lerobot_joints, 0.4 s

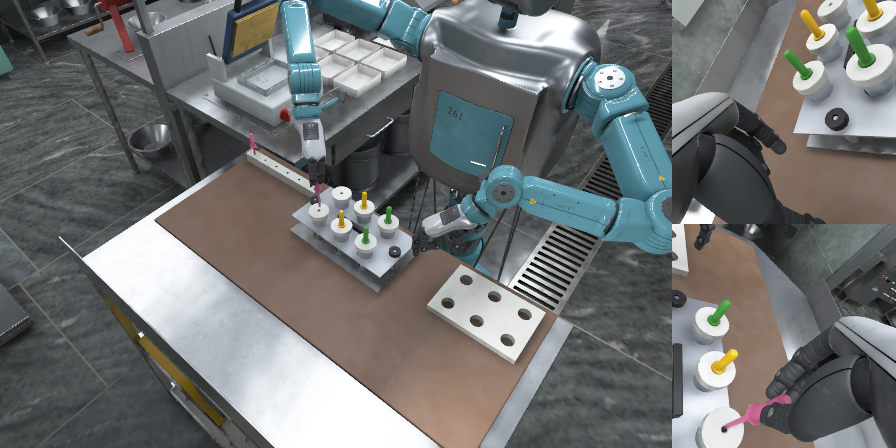R joints -42 130 36 116 101 -27 9, 465 -204 1077, 0 -1 -100, 71 71 0, 5, tips 15 37 124, 21 57 125, 4 57 125. L joints 72 49 -77 124 56 -62 32, 425 105 1003, 0 0 -100, -70 71 0, 46, tips 15 -5 125, 15 -88 126, 6 -43 74. Torso joints 366. Base. Camera 1057 378 1798, -51 -45 -73, -65 76 -2
{"right_j1.pos": -42.3, "right_j2.pos": 129.6, "right_j3.pos": 36.5, "right_j4.pos": 116.4, "right_j5.pos": 100.8, "right_j6.pos": -27.3, "right_j7.pos": 9.1, "right_grip.pos": 5, "right_thumb_x.pos": 14.9, "right_thumb_y.pos": 37.2, "right_thumb_z.pos": 124.5, "right_index_x.pos": 20.7, "right_index_y.pos": 57.2, "right_index_z.pos": 125.1, "right_middle_x.pos": 3.8, "right_middle_y.pos": 56.8, "right_middle_z.pos": 125.2, "left_j1.pos": 71.6, "left_j2.pos": 48.5, "left_j3.pos": -77.0, "left_j4.pos": 124.1, "left_j5.pos": 56.2, "left_j6.pos": -62.2, "left_j7.pos": 31.9, "left_grip.pos": 48, "left_thumb_x.pos": 15.4, "left_thumb_y.pos": -4.8, "left_thumb_z.pos": 124.7, "left_index_x.pos": 15.1, "left_index_y.pos": -88.5, "left_index_z.pos": 125.7, "left_middle_x.pos": 6.1, "left_middle_y.pos": -43.2, "left_middle_z.pos": 73.9, "t1.pos": 365.7, "forward.pos": 0.0, "left.pos": 0.0, "turn_left.pos": 0.0}

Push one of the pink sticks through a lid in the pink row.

{"right_j1.pos": -43.1, "right_j2.pos": 129.2, "right_j3.pos": 35.4, "right_j4.pos": 116.9, "right_j5.pos": 98.3, "right_j6.pos": -24.8, "right_j7.pos": 10.5, "right_grip.pos": 0, "right_thumb_x.pos": 15.0, "right_thumb_y.pos": 42.4, "right_thumb_z.pos": 123.3, "right_index_x.pos": 21.1, "right_index_y.pos": 53.5, "right_index_z.pos": 124.3, "right_middle_x.pos": 3.9, "right_middle_y.pos": 54.6, "right_middle_z.pos": 124.7, "left_j1.pos": 71.6, "left_j2.pos": 48.6, "left_j3.pos": -77.0, "left_j4.pos": 124.1, "left_j5.pos": 56.2, "left_j6.pos": -62.1, "left_j7.pos": 31.9, "left_grip.pos": 48, "left_thumb_x.pos": 15.3, "left_thumb_y.pos": -4.8, "left_thumb_z.pos": 124.7, "left_index_x.pos": 15.2, "left_index_y.pos": -88.7, "left_index_z.pos": 125.7, "left_middle_x.pos": 6.1, "left_middle_y.pos": -43.2, "left_middle_z.pos": 73.6, "t1.pos": 365.7, "forward.pos": 0.0, "left.pos": -0.2, "turn_left.pos": 0.0}
